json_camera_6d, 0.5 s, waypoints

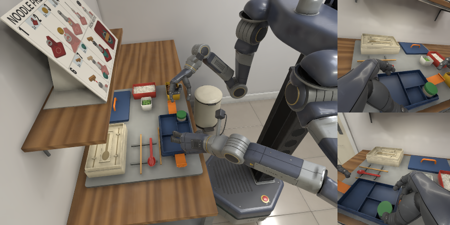R 52 -62 904, 9 99 12, -99 10 -5, 37, tips 15 11 124, 15 83 126, 6 43 74, -10 40 66, -21 39 59. L 73 83 774, -4 -9 99, 99 -10 3, 88, tips 15 5 125, 24 -98 126, 6 -98 126, -10 -40 66, -22 -39 59. Base. Camera 1534, -5 -70 -72
{"right": {"position": [0.052, -0.062, 0.904], "rotation": [0.056, 0.112, -0.992, -0.994, 0.095, -0.045], "gripper": 0.037, "thumb": [0.015, 0.011, 0.124], "index": [0.015, 0.083, 0.126], "middle": [0.006, 0.043, 0.074], "ring": [-0.010, 0.040, 0.066], "little": [-0.021, 0.039, 0.059]}, "left": {"position": [0.073, 0.083, 0.774], "rotation": [-0.101, -0.990, -0.096, 0.994, -0.104, 0.029], "gripper": 0.088, "thumb": [0.015, 0.005, 0.125], "index": [0.024, -0.098, 0.126], "middle": [0.006, -0.098, 0.126], "ring": [-0.010, -0.040, 0.066], "little": [-0.022, -0.039, 0.059]}, "base": [0.000, 0.000, 0.000]}

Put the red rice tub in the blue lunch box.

{"right": {"position": [0.014, -0.117, 0.872], "rotation": [0.175, 0.068, -0.982, -0.984, -0.033, -0.177], "gripper": 0.037, "thumb": [0.015, 0.011, 0.124], "index": [0.015, 0.083, 0.126], "middle": [0.006, 0.044, 0.074], "ring": [-0.010, 0.041, 0.065], "little": [-0.021, 0.039, 0.059]}, "left": {"position": [0.073, 0.083, 0.774], "rotation": [-0.100, -0.990, -0.095, 0.994, -0.104, 0.030], "gripper": 0.088, "thumb": [0.015, 0.005, 0.125], "index": [0.024, -0.098, 0.126], "middle": [0.006, -0.098, 0.126], "ring": [-0.010, -0.040, 0.066], "little": [-0.021, -0.039, 0.060]}, "base": [0.000, 0.000, 0.000]}
